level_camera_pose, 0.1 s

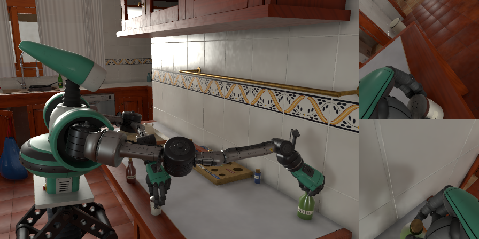R 447 484 952, 17 87 46, 83 13 -54, 11, tips 18 28 125, 16 63 126, 7 45 62, -10 43 56, -22 42 51. L -90 542 989, 1 100 -4, -47 4 88, 30, tips 15 -24 124, 24 -69 125, 5 -69 125, -10 -42 56, -22 -42 51. Base. Camera 591, 0 23 97, 100 1 0
R612621488517587546583513446011t500500500i500500500m500500500r500500500l500500500 L477635497501600496453504588030t500500500i500500500m500500500r500500500l500500500 B500500500

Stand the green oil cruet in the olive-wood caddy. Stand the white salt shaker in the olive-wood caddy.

R611621488517587546584513446021t499494500i499506500m500500502r500499502l501500500 L477635497501600496453504588015t502475492i498513496m500513495l501501501
